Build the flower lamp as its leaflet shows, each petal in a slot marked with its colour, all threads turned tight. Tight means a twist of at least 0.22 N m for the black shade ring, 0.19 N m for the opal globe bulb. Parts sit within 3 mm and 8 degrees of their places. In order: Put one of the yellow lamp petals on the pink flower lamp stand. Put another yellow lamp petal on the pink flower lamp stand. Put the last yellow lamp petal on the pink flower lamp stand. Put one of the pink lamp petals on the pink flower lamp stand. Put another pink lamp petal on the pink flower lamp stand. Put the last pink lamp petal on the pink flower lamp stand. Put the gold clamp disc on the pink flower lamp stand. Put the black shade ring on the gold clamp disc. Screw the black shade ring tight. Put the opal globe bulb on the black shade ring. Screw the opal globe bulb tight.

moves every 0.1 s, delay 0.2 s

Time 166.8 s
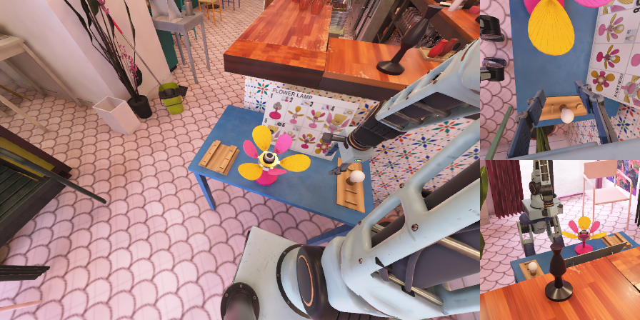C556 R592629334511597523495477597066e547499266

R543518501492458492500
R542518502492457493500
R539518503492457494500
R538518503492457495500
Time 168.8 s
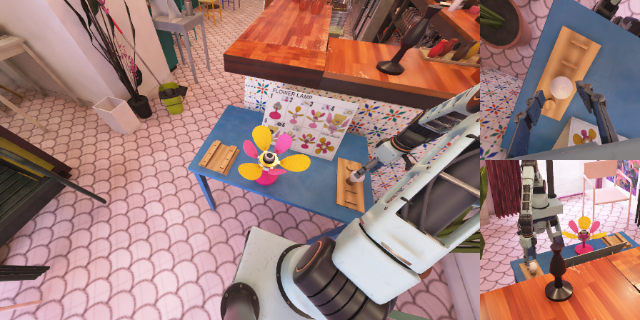C556 R639653337500600500405500467069e590526292

R499523502
R500514500
R500507500
hold
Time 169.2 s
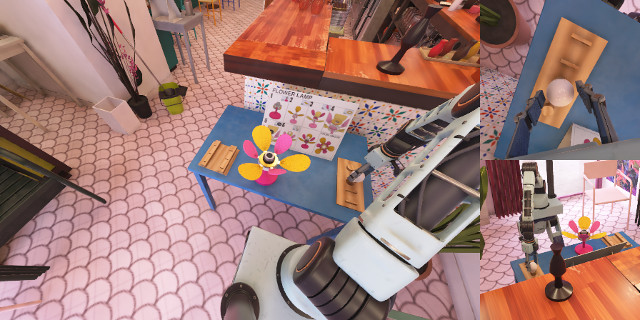C556 R639663338501600500405501468069e592531296

hold
R500499500500500500478
hold
hold
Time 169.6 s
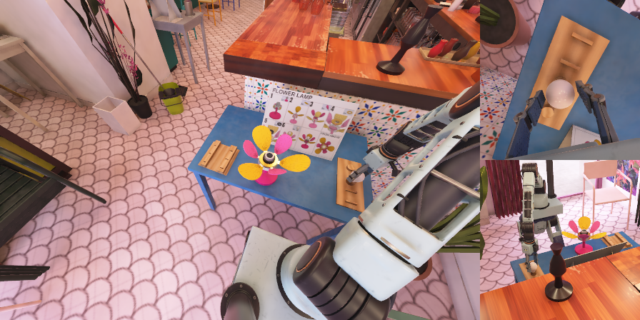C556 R639664338501600500405501468069e593532296

hold
hold
hold
hold
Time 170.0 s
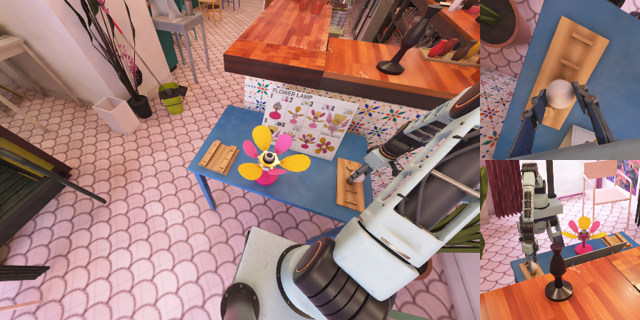C556 R639664338501600500405501468054e593532296

hold
R500494500
R500486500
R500477499
R499471500
R493462501
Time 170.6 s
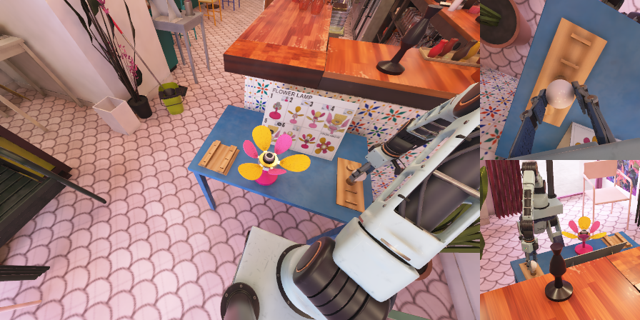C556 R639660338501600500405501468054e592530295

R485456502501498500500
R470458504503490498500
R456465505506480497500
R451471507508471494500
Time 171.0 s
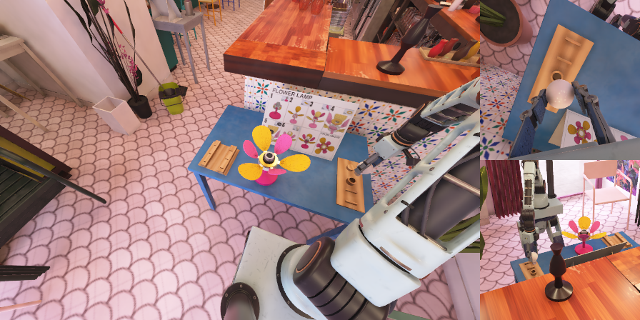C556 R634643339502600502406502465054e585521290

R453475506509465492500
R458479506507462491500
R462481505506461489500
R465483505505461488500
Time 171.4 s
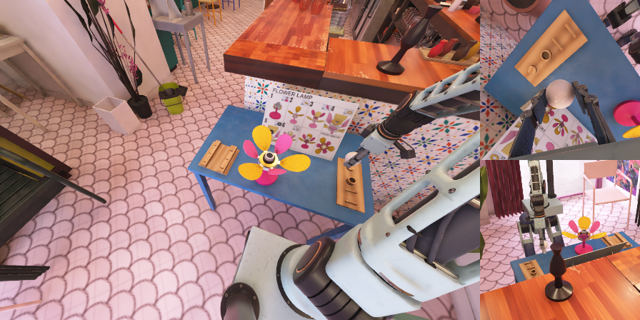C556 R612630342509598518438520424054e568505274

R467485505504461488500
R466486505501460487500
R467487504500461486500
R466488504498460485500
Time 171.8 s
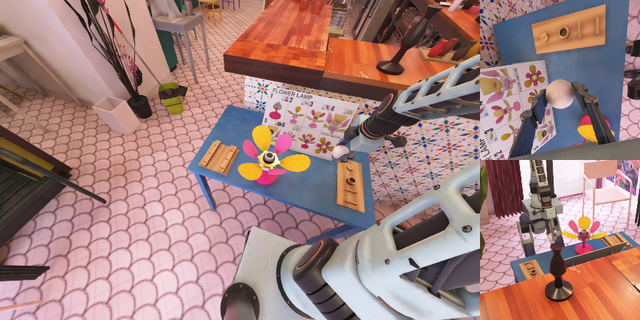C556 R599624344513595529487530406054e560501266

R467489504496461486500
R466490505493460487500
R465491504491460488500
R464491504490460490500
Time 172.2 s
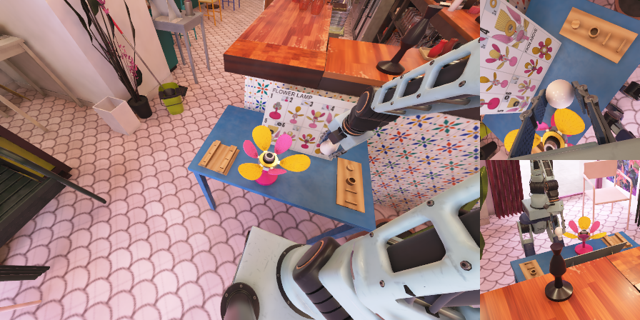C556 R582618346514594532556519419054e550498259

R463492504488461492500
R461493505486461495500
R461495504486463497500
R465496503489469499500
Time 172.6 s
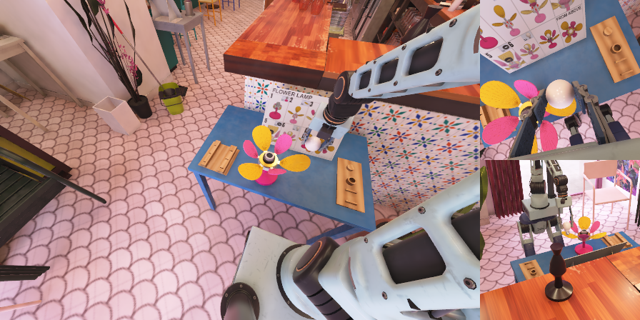C556 R566614348510597522593499463054e549498260

R469497503491475500500e521505515
R472497503491480501500e533508516
R471496504492481502500e537512520
R458497505491479503500e538518529
